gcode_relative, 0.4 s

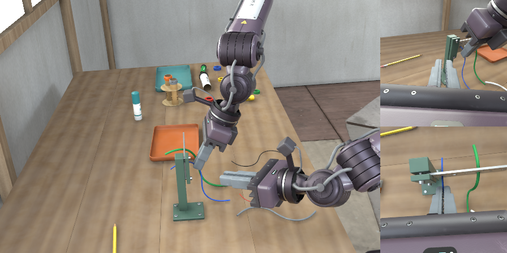R 649 -256 111, 37 -26 -89, -57 -82 0, 2. L 667 -127 140, 40 -90 -17, -92 -40 0, 7. Camera 1176 525 674, -49 -75 -44, -82 57 -6

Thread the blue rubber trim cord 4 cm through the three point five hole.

T1 G91 G1 X6.8 Y-5.3 Z4.4 A2.7 B4.1 C0.6 S17.1
T2 G91 G1 X0.0 Y0.0 Z0.0 A0.0 B0.0 C0.0 S8.5
